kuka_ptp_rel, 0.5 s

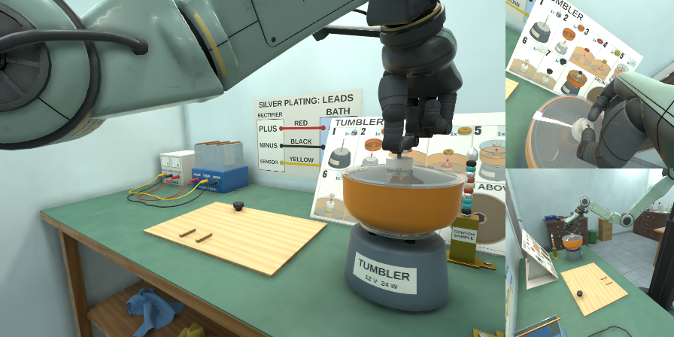R joints 19 35 84 15 -84 -19, 755 -152 212, 1 3 -100, 100 7 1, 5, tips 22 38 129, 24 71 131, 8 52 81, -14 49 72. Torso joints 756. Camera 334 -336 272, 59 79 -18, 79 -61 -4

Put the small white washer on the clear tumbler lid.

PTP_REL {A1 0.01, A2 -0.39, A3 -0.69, A4 0.04, A5 1.04, A6 -0.30}
GRIP(1.8)
SET_thumb({thumb_x -0.3, thumb_y -3.0, thumb_z 1.0})
SET_index({index_x -0.5, index_y 1.0, index_z 0.6})
